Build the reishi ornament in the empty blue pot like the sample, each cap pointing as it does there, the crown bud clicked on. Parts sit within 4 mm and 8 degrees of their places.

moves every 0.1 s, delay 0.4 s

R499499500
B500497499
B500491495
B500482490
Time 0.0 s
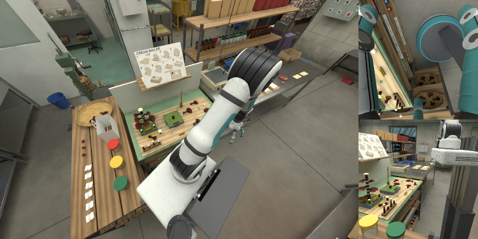C555 R593693359499600501433500426158t500410647i585472647m553573647r447573647l415472647e549548320

B500472485
B500464481
B500457477
B500452474
B500447472
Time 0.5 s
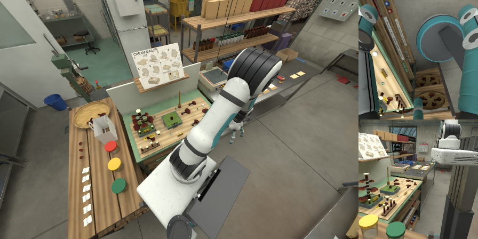C555 R594693360499600501433500426158t500410647i585472647m553573647r447573647l415472647e550548321

B500445471
B500444470
B500444470
B499446471
B499449473
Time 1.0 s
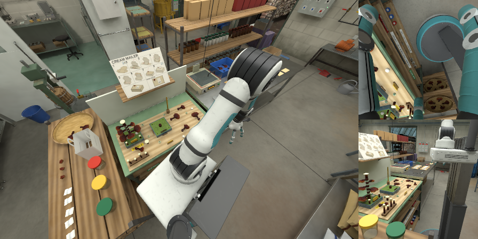C555 R593693359499600501433500426158t500410647i585472647m553573647r447573647l415472647e549548320

B500455476
B500461479
B500469483
R498499498 B500477487
B501486492
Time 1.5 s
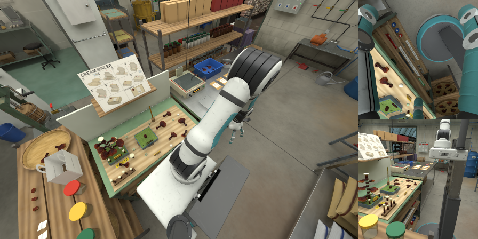C555 R593693359499600501433500426158t500410647i585472647m553573647r447573647l415472647e548548319

hold
hold
hold
hold
hold
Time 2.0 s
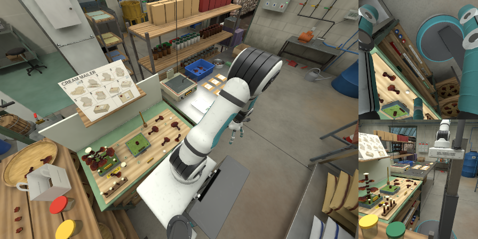C555 R593693358499600501433500426158t500410647i585472647m553573647r447573647l415472647e548547319

hold
hold
hold
hold
R499501499
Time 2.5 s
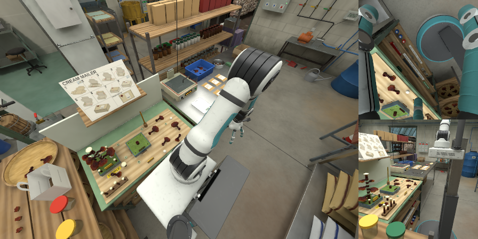C555 R593693359499600501433500426158t500410647i585472647m553573647r447573647l415472647e549548320

R499504500e500505500
R499509500e499511500
R499514500e499516499
R499519499e500520500
R498523499e501522501
R498525499e502523502
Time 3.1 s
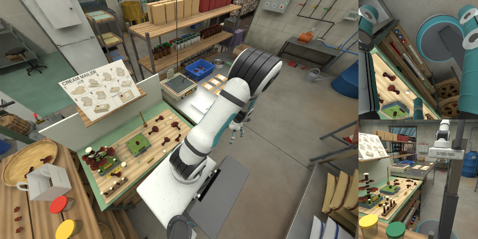C555 R593694359499600501433500426158t500410647i585472647m553573647r447573647l415472647e549549320

R499524500e502523502
R499522500e501522501
R499520500e500521500
R499520499e500521500
R499519499e500520500
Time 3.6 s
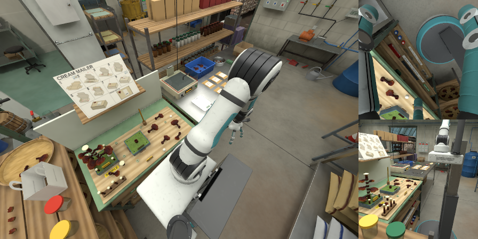C555 R593695359499600501433500426158t500410647i585472647m553573647r447573647l415472647e550550321

R499518500e499519500
R499519500e500520500
R499519500e500520500
R499519499e499520500
R499519499e499520499
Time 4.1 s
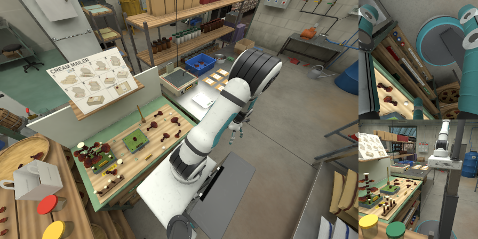C555 R593695359499600501433500426158t500410647i585472647m553573647r447573647l415472647e550550321

R498520499e500521500
R499520500e500521501
R499520500e500521500
R499521500e500521500
R499519500e499520500
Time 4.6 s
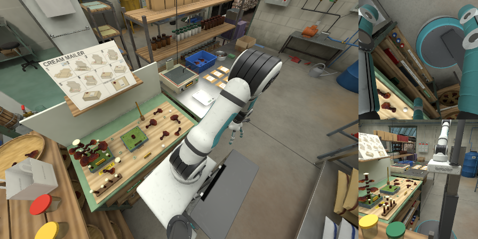C555 R593695359499600501433500426158t500410647i585472647m553573647r447573647l415472647e550550321

R499519500e500520500
R499519499e500520500
R499519499e500520500
R499517500e499519499
R499513500e497517497
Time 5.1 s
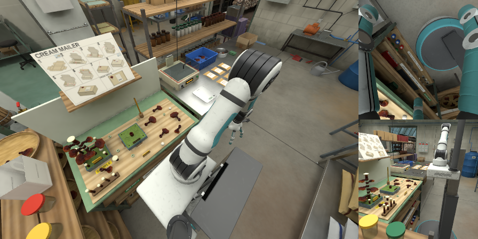C555 R593695359499600501433500426158t500410647i585472647m553573647r447573647l415472647e550550321

R499508499e497512497
R499503499
hold
hold
hold
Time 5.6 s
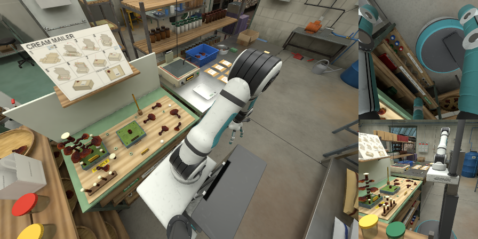C555 R593693359499600501433500426158t500410647i585472647m553573647r447573647l415472647e549548320

hold
R495500503t500501500i499500500m499499500r501499500l501500500
R492500506t500505500i495502500m497496500r503496500l505502500
R490500507501499501500t500508500i492503500m495494500r505494500l508503500
R491500506t500510500i491503500m494492500r506492500l509503500
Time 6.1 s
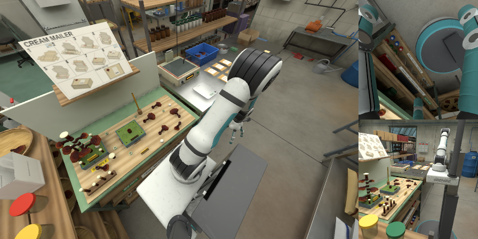C555 R593693359499600501433500426158t500410647i585472647m553573647r447573647l415472647e549548320

R495500504t500510500i490503500m494492500r506492500l510503500
R498499501t500508500i490503500m494491500r506491500l510503500
Rt500506500i490503500m494491500r506491500l510503500
Rt500505500i490503500m494491500r506491500l510503500
Rt500506500i490503500m494491500r506491500l510503500
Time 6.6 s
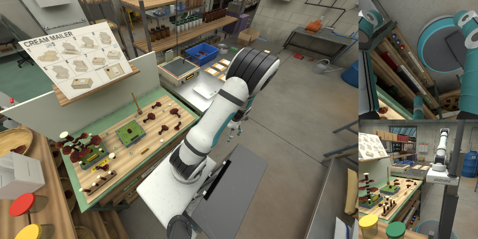C555 R590693362498600501433500425144t500420647i576475647m547565647r453565647l424475647e548548321

Rt500507500i490503500m494491500r506491500l510503500
R499501500t500508500i490504500m493491500r507491500l510504500
R499506500t500508500i489504500m493491500r507491500l511504500e500507500
R499514500t500508500i489504500m493491500r507491500l511504500e500515499
R499521499t500508500i489503500m493491500r507491500l511503500e500521500
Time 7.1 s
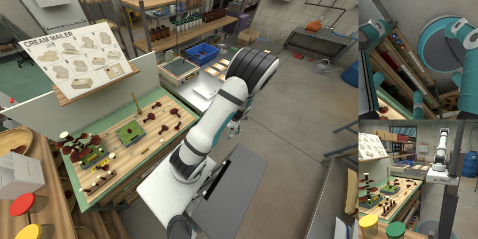C555 R590693362498600502433500425116t500430647i561480647m538552647r462552647l439480647e548548321

R499523500t500508500i489503500m493490500r507490500l511503500e501522500
R499520500t500509500i489504500m493490500r507490500l511504500e500521499
R499513500t500510500i489504500m494491500r507491500l511504500e498515498
Rt500511500i494502500m497495500r503495500l506502500
Rt500511500i495501500m497497500r502497500l505501500
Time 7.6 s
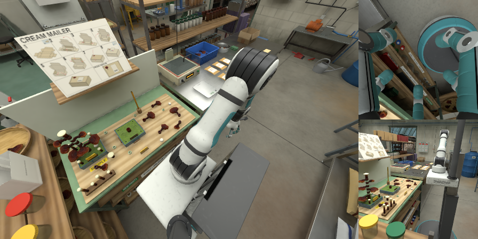C555 R590694362498600501433500425086t500443647i546485647m528539647r472539647l454485647e548549322

Rt500511500
Rt500505498i491503497m494493497r506493497l509503497
Rt500501500i499500500m500499500r501499500l501500500
R498501500t500503500i501500500l499500500
R495506501t500508498i493502497m496494497r504494497l507502497
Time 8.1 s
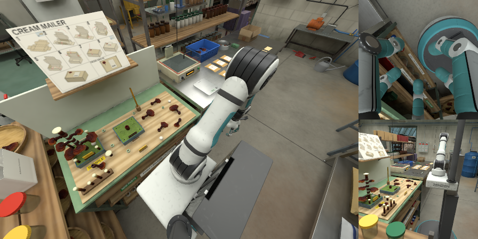C555 R590693362498600502433500425060t500458647i534489647m521529647r479529647l466489647e548547321

R489512504500498500500t500503500i502499500m501502500r499502500l498499500
R479520510500494500500
R470524518500491500500i505499502
R463520527500488499500r498502501
R459513533501486499500
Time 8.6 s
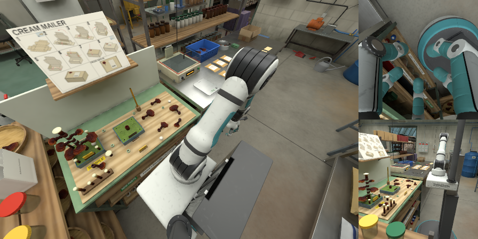C555 R589695363498600501434500425046t500467646i529490645m518524645r482524645l471490645e548549323

R458508536501486500500
R459503538500486500500
R459500538500485500500
R459499538501485500500
R459498538500486501500
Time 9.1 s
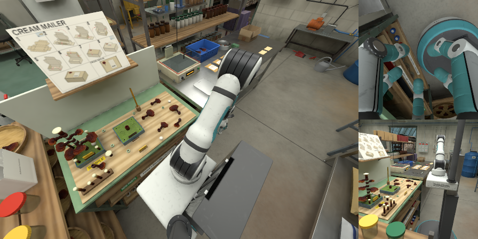C555 R571705376499600501450500413053t500465647i533489647m520528646r480528647l467489646e542554335

R459496538500486500500
R459495537501486500500
R459495536501486500500
R459495536500486500500
R458494536500485500500
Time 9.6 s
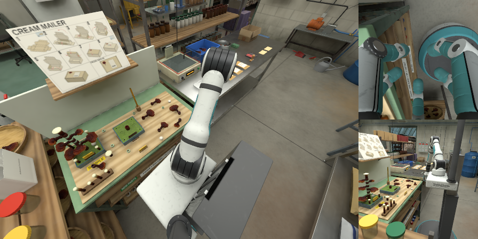C555 R550705397499600500475499403054t500465647i533489647m520528646r479528647l467489646e530558346

R458494536500485501500
R458493535501486501500
R458493534501486500500
R457493534501486500500
R456493534500485500500
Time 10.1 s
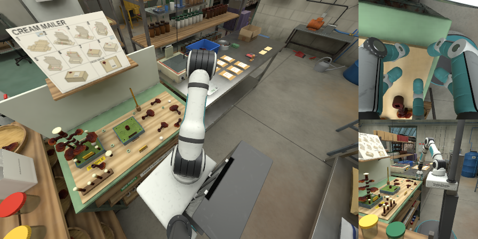C555 R528703417500600499502499400054t500465647i533489647m520528646r479528647l467489646e518563353

R456494533500485500500
R456496532501486500500
R456498530501487501500
R458501527501488501500
R464504522501490500500
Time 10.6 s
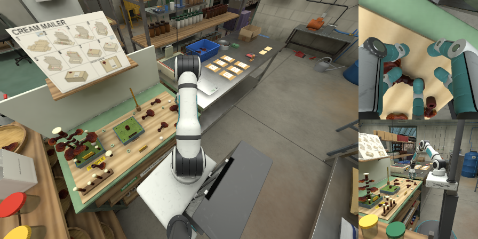C555 R504700437500600499529499404054t500465647i533489647m520528646r479528647l467489646e506572360

R475504515
R486502508
R495500502
hold
R500499499
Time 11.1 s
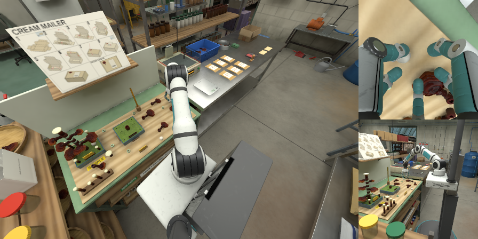C555 R483701452500600500549500413054t500465647i533489647m520528646r479528647l467489646e497586366

hold
R500499499500499500500
hold
R499501495
R497504490
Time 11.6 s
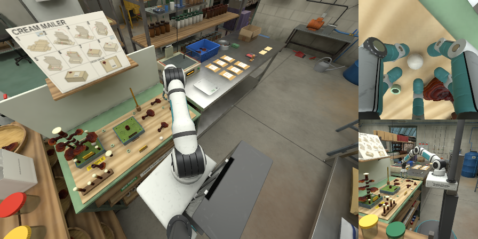C555 R481701453500600500549500413054t500465647i533489647m520528646r479528647l467489646e496587366

R496507487
R496508487
R498505490
hold
R500499498
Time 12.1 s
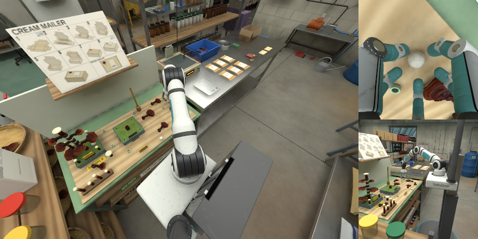C555 R480703450500600500550500413054t500465647i533489647m520528646r479528647l467489646e495586365

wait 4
R501497498
hold
hold
hold
R500503499t500502500i497501500m499498500r502498500l501501500
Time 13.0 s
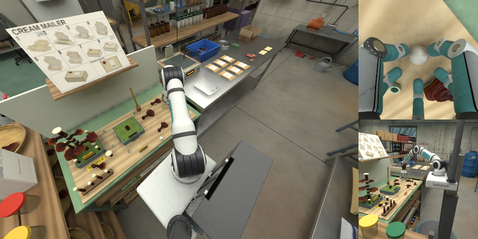C555 R479705448500600500550500413054t500465647i533489647m520528646r479528647l467489646e495584365

R500507498t500505500i495501500m498496500r503496500l504502500
R500512498r503496500
R500515499t500505500i495502500m497496500r503495500l505502500
R500514499t500499500i499500500m495494500r504494500l507502500
R500514498t500498500m494492500r506492500l509503500
